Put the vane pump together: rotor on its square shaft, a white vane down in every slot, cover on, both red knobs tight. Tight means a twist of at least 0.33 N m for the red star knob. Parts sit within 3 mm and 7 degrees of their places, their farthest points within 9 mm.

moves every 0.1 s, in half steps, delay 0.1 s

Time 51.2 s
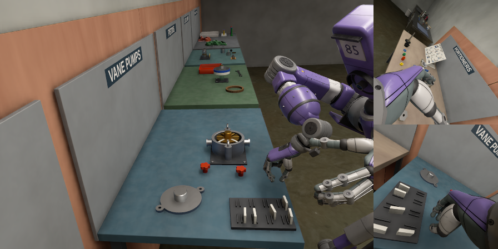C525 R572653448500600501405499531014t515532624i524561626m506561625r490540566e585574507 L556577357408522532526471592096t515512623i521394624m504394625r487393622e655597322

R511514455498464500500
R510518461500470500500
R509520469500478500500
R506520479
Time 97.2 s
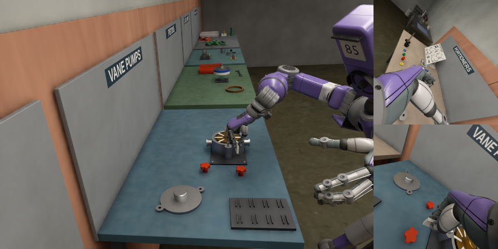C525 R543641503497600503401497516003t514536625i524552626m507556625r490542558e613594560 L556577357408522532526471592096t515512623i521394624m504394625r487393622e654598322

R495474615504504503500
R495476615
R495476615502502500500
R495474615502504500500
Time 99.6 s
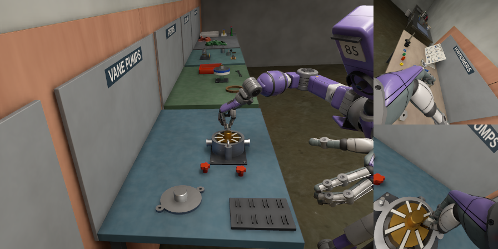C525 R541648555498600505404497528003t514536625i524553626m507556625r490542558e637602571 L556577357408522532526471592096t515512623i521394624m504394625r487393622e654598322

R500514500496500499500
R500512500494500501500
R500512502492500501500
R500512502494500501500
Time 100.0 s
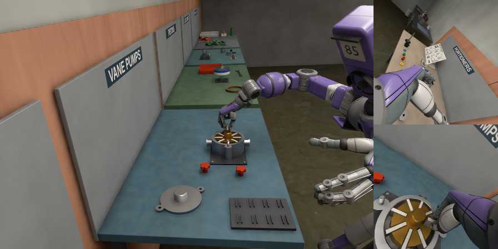C525 R541651555498600502404497528003t514536625i524552626m507556625r490542558e638603571 L556577357408522532526471592096t515512623i521394624m504394625r487393622e654598322

R500508502
hold
hold
R500504500t504508497i501502500m499498499
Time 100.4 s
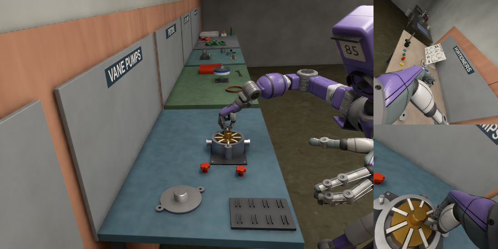C525 R541652555498600500404498528003t514536625i524552626m507556625r490542558e638603571 L556577357408522532526471592096t515512623i521394624m504394625r487393622e654598322

R500508500t501503499i500499500m500499500
R500510500t500499500i500501500m500501500
Rt500499500i499501500
R500492502498498500500t500498500i500502500m500502499
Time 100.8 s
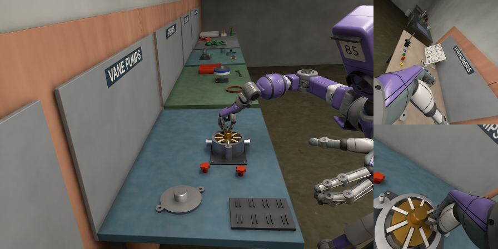C525 R541654555498600500404498528005t514534625i524553626m507557625r490542558e638603571 L556577357408522532526471592096t515512623i521394624m504394625r487393622e654598322

R498474502496498501500t500498500i500504501m500503500
R497454506487500504500t501496499i500511501m500506500r500500501
R497444508477502506500i501515499m500504500r500499504
R498444512468502509500t501499499i500508498m500501500r500499506
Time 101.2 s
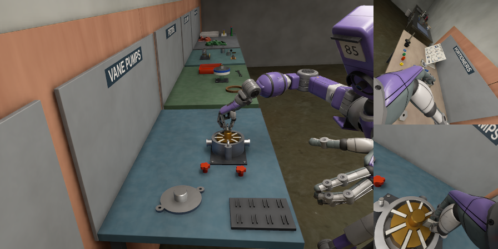C525 R541648555496600494404498528013t514531625i523556627m507561625r490542558e640602571 L556577357408522532526471592096t515512623i521394624m504394625r487393622e654598322

R496448512462502510500t501502500i501503498r500499506
R496450512460500510500
R496452512460500510500i500499500r500500502
R496452513462502512500t500501500r500500501
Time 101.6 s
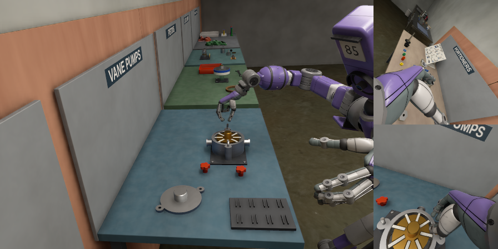C525 R540637556489594468404499529015t515531624i524562626m507561625r490541565e643602572 L556577357408522532526471592096t515512623i521394624m504394625r487393622e654598322

R496458512464502510500r500500501
R496470510470502507500
R497484508479500505500
R497494504
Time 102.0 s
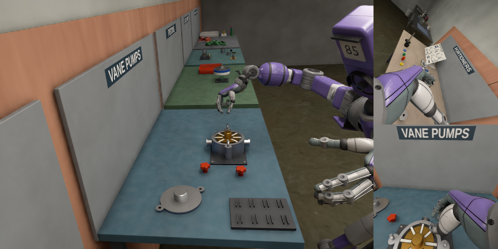C525 R539629558483583447405500530014t515532624i523561625m507561625r490541566e644603572 L556577357408522532526471592096t515512623i521394624m504394625r487393622e654598322

R500498500498500502500
hold
R500500500
hold
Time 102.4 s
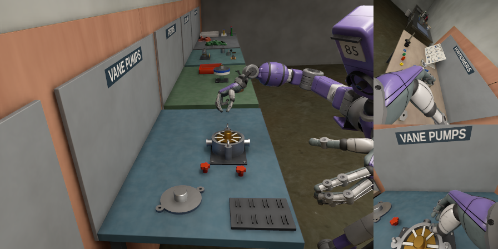C525 R539628558482582445405499530014t515532624i523561625m507561625r490541566e644603572 L556577357408522532526471592096t515512623i521394624m504394625r487393622e654598322

B501496497
B503490492
B505483486
B507477481
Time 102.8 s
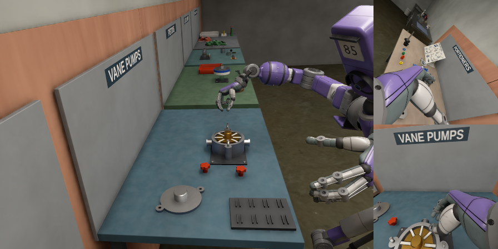C525 R540628564481582446405499532014t515532624i523561625m507561625r490541566e646603576 L554577362409522534528471592096t515512623i521394624m504394625r487393622e651598326

B509471477
B510467473
B511464471
B511464470
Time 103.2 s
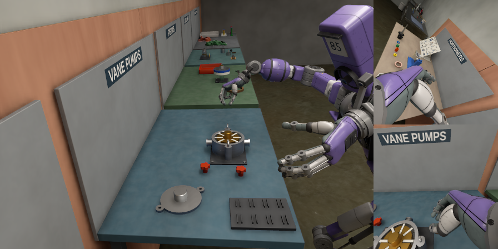C525 R547628587477582447408499539014t515532624i523561625m507561625r490541566e654603591 L546577385411522541534471589096t515512623i521394624m504394625r487393622e640598341

B510464471
B509467474
B509470476
B508476480
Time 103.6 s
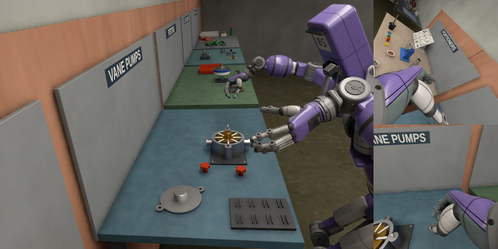C525 R557628611473582449411499546014t515532624i523561625m507561625r490541566e663603606 L540577409415522548541471587096t515512623i521394624m504394625r487393622e630598358

B506482485
B503489491
hold
hold
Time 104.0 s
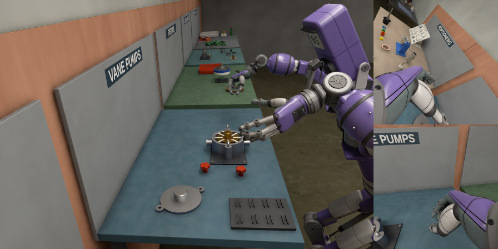C525 R561628620472582450413499548014t515532624i523561625m507561625r490541566e667603612 L538577419416522550544471585096t515512623i521394624m504394625r487393622e627598365

hold
hold
hold
hold
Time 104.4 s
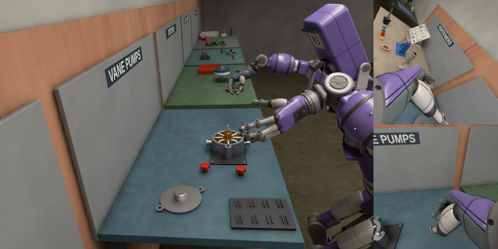C525 R561628619472582450412499548014t515532624i523561625m507561625r490541566e667603611 L538577418416522550544471585096t515512623i521394624m504394625r487393622e627598364

hold
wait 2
Li501500500r500511501
Li502500500m501500500r500542494
Li502500500m502500500r502563467
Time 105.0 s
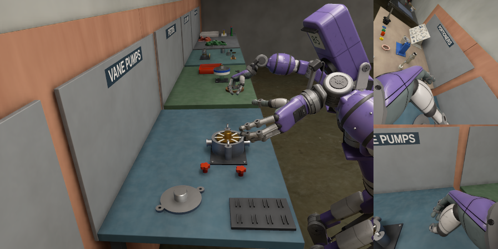C525 R561628619472582450412499548014t515532624i523561625m507561625r490541566e667603612 L538577418416522550544471585096t515512623i522395624m504394625r487400622e627598364

Lr503551448
Lr503523456
hold
Lr500500492
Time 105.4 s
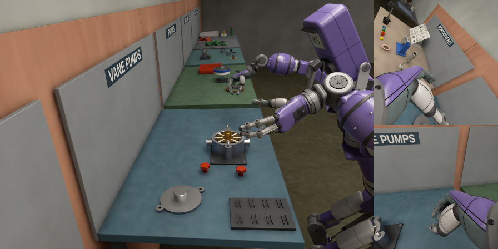C525 R561628619472582450413499548014t515532624i523561625m507561625r490541566e667603612 L538577418416522550544471585096t515512623i523394624m506394625r490460572e627598364

Li501502501r500500496
L495506503498504500500t500494501i500509501m500506500
L489516508496508499500t500489501i500514501m500512500
L473534514490516500500t500489501i500512500m500512500
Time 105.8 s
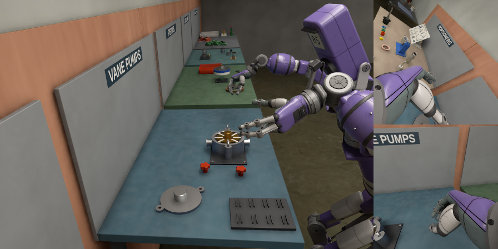C525 R561628619472582450413499548014t515532624i523561625m507561625r490541566e667603612 L537578419417522551545472585095t515509624i523401626m506397625r490460567e628598364

L460552522486526500500t500488500i500509500m500512500
L451564528482532499500t500494500i500504500m500505500
L448568530480532499500t500495500i500503500m500505500
L448568532480534499500t500495500i500502500r500500499
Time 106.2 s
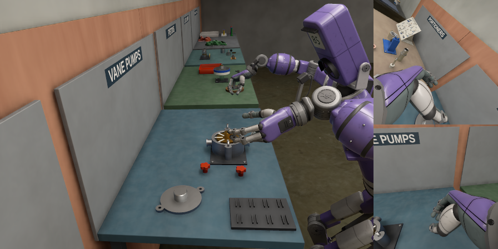C525 R561628619472582450413499548014t515532624i523561625m507561625r490541566e667603612 L529589424428529563560480578070t515496624i523412626m506410625r490460567e628598364

L446570532480534499500t500485500i500507500m500507499r500500498
L446570532480534499500t500496500i500502500m500502500r500499500
L446570534480534499500t500503500i500499500
L446568534480534499500t500507500i500496500r500500501
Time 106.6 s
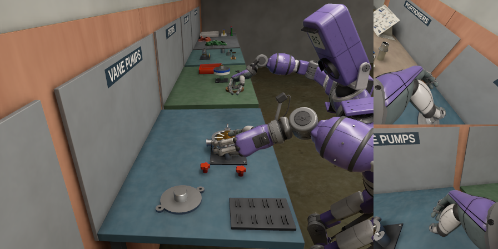C525 R561628619472582450413499548014t515532624i523561625m507561625r490541566e667603612 L519603431445539574577489563057t515487624i523416626m506415625r490460566e621598365

L446570534480536499500
L446568532480534499500
L446566532480534499500
L446568534480534499500
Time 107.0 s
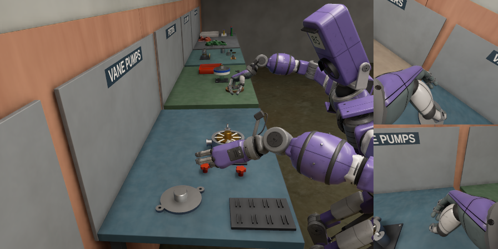C525 R561628619472582450413499548014t515532624i523561625m507561625r490541566e667603612 L509618438464551579590496543065t515493624i523413626m506414625r490460566e607602368

L448566534480532501500
L448566534480532501500
L448568536480534501500
L448570536480534499500e426534545
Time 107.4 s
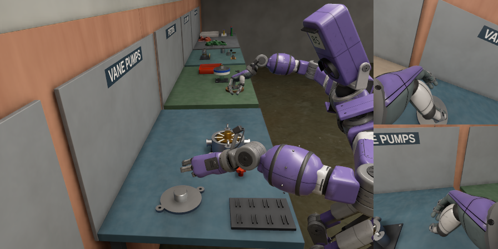C525 R561628619472582450413499548014t515532624i523561625m507561625r490541566e667603612 L499632445483561577598500521065t515493624i523413626m506414625r490460566e593609374

L448570534480534499500
L450564532480532501500
L457566529480530501500
L463556526484526501500
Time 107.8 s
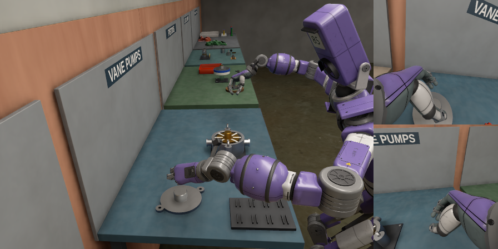C525 R561628619472582450413499548014t515532624i523561625m507561625r490541566e667603612 L489647452502572570600501497065t515493624i523413626m506414625r490460566e578616386

L470548519488520500500
L482536513
L489526506496504501500
L493514503
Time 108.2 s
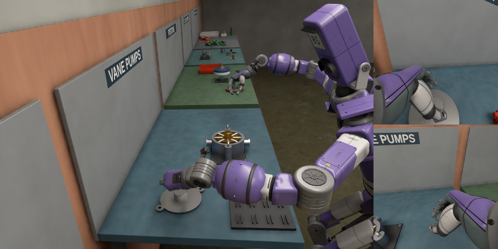C525 R561628619472582450413499548014t515532624i523561625m507561625r490541566e667603612 L484656456510576564599500485065t515493624i523413626m506414625r490460566e572620393

L498506500
L500502500
hold
hold
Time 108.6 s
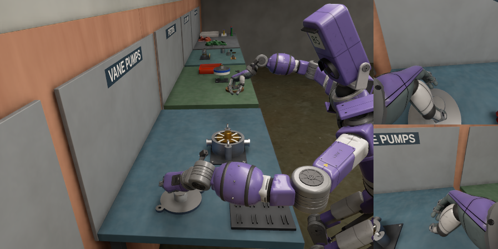C525 R561628619472582450413499548014t515532624i523561625m507561625r490541566e667603612 L484657456510577563599500484065t515493624i523413626m506414625r490460566e572621393

hold
L500510502
L502522500
L502538500
L502544500t500497500i500502500m501503500
L500540502t500495500i500504500m501505500
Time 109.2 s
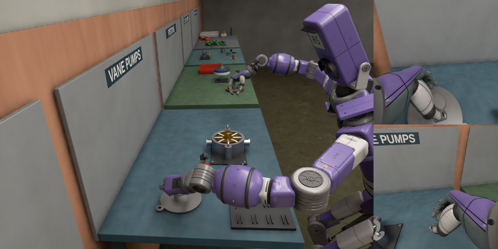C525 R561628619472582450413499548014t515532624i523561625m507561625r490541566e667603612 L484663456510577563599500484065t515493624i523413626m506414625r490460566e572623394

L500530500t500495500m500505500
L500516500t500495500i500504500m500504500
L500506500t500499500i501500500m500501500
Lt500491499i500505499m500505499r500500499
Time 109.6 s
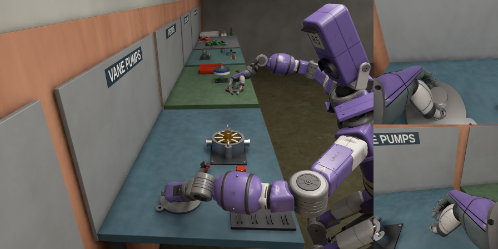C525 R561628619472582450413499548014t515532624i523561625m507561625r490541566e667603612 L484668456510577563599500484054t515487624i523418626m506419625r490460566e572625395

Lt500499500i500502500m500502500r499500500
Lt500496500i500505500m500505500
Lt500502500i500505500m500504500
Lt500501500i500505500m500505500
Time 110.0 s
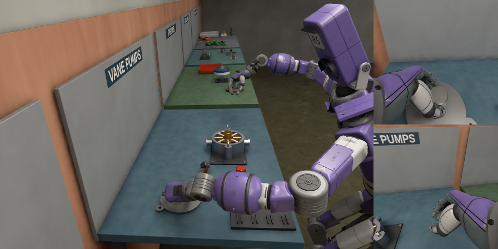C525 R561628619472582450413499548014t515532624i523561625m507561625r490541566e667603612 L484668456510577563599500484048t515485624i524422625m506423625r490460566e572625395

Li500505500m500499500
Lt500492499m500503499
Lt502475495i499511498m500511497r501500497
Lt503460488i498519495m499519494
Lt504458486i498521494m499521493
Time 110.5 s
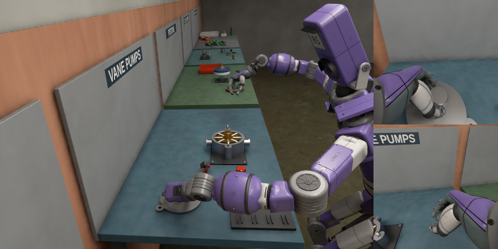C525 R561628619472582450413499548014t515532624i523561625m507561625r490541566e667603612 L484668456510577563599500484043t515484624i524425625m506425625r490460565e572625395

Lt504457485i497523493m499522492r500500497
hold
Lr500500497
Lr500500497
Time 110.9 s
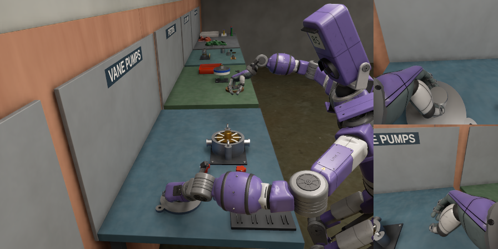C525 R561628619472582450413499548014t515532624i523561625m507561625r490541566e667603612 L484668456510577563599500484042t514483624i523426625m506426625r490460561e572625395

L500498500
L503486505t505457484r500499497
L510470514500498498500
L522446536502490500500
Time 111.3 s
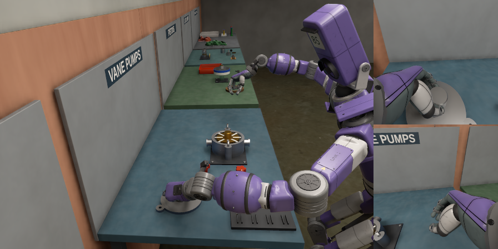C525 R561628619472582450412499548014t515532624i523561625m507561625r490541566e667603612 L485666458510577563599499485042t513483624i523426625m505426625r490459557e573624394

L538432555500484500500r500499499
L552432577500478500500
L559446587502476500500
L564454593502474500500r499499499
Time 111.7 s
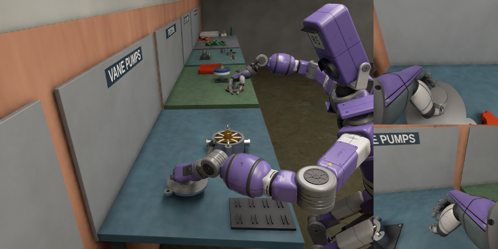C525 R561628619472582450412499548014t515532624i523561625m507561625r490541566e667603612 L494654471501577564600500498042t513483624i523426625m505426625r490458556e574618390

L565456596502472498500
L565454598502472500500
L563454595502472500500e458504556
L563454595502472500500e452504571
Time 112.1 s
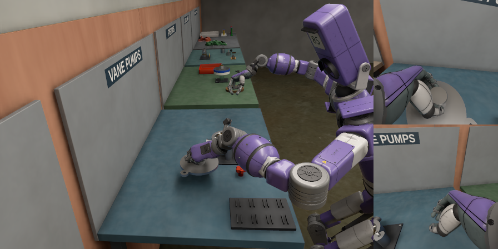C525 R561628619472582450413499548014t515532624i523561625m507561625r490541566e667603612 L507646491489577563598500518042t513483624i523426625m505426625r489457556e569618397

L563456595500472500500e445498588
L563458595500472500500e444496606
L563458597500474500500e448492621
L563458595500474498500e456484633
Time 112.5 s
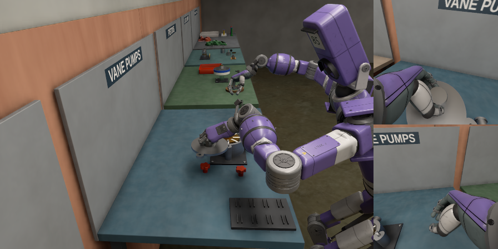C525 R561628619472582450413499548014t515532624i523561625m507561625r490541566e667603612 L519638510476576560593500537042t513483624i523426625m505426625r489457556e558618417

L567458598500474498500e464456644
L565460598500472498500e476426644
L563462597500472500500e491410640
L560482589500474500500e509416631
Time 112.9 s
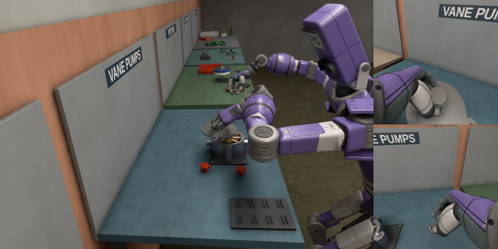C525 R561628619472582450413499548014t515532624i523561625m507561625r490541566e667603612 L532630530465577554584500554042t513483624i523426625m505426625r489457556e553606446

L556502582500476500500t507457484e521432619
L541528559500480500500e523460593
L523544534500486500500e517486557
L508538511500492500500e510492528
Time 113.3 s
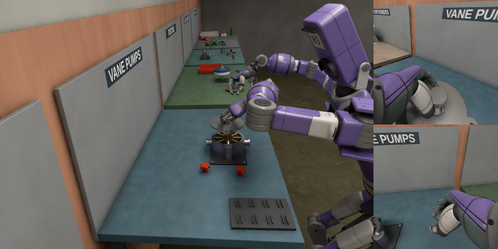C525 R561628619472582450413499548014t515532624i523561625m507561625r490541566e667603612 L540635543457577548575500566042t514483624i523426625m505426625r489457556e558597466

L504526503e504494511
L502512500e502492502
L502504498e502486500
hold
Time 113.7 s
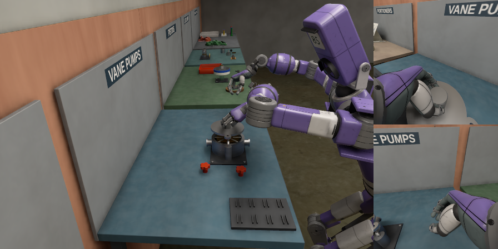C525 R561628619472582450413499548014t515532624i523561625m507561625r490541566e667603612 L541639543457577548574500567042t514483624i523426625m505426625r489457556e558595468

hold
hold
hold
L500500500e502494502
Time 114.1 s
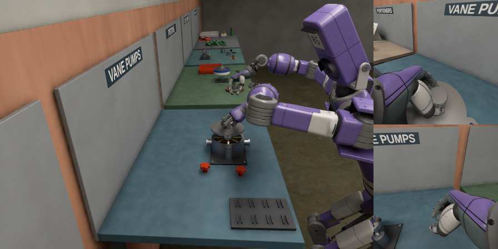C525 R561628619472582450413499548014t515532624i523561625m507561625r490541566e667603612 L541639543457577548574500567042t514483624i523426625m505426625r489457556e558594468

L500504500498500498500e502492502
L502510498e505486505
L502512498496500497500e503490505
L500512498496500497500e503492505
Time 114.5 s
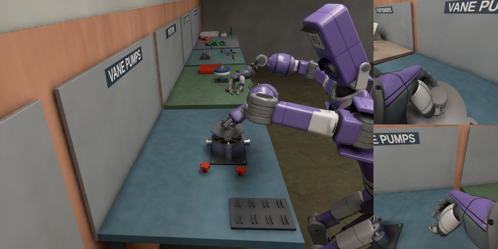C525 R561628619472582450413499548014t515532624i523561625m507561625r490541566e667603612 L541641543458578547574500567042t514483624i523426625m505426625r489457556e559593469

L500514500
L500512500
L502510498
L500510498
